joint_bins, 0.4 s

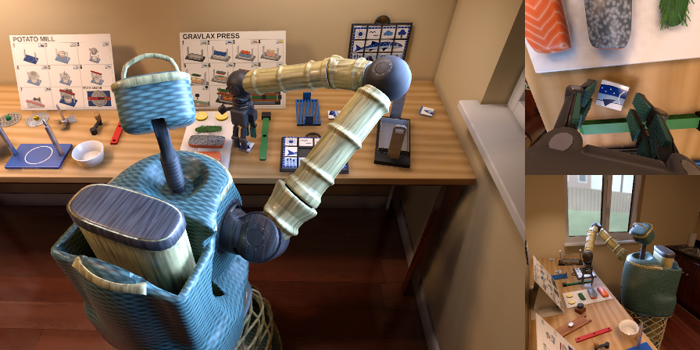R joints 131 27 69 126 -59 -70 -1, 498 24 43, 0 0 -100, 100 -4 0, 62. Torso joints 427. Base. Camera -516 -501 997, 64 29 -71, 38 -92 -4

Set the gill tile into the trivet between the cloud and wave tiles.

123 127 125 131 121 133 132 142 128 128 128 128
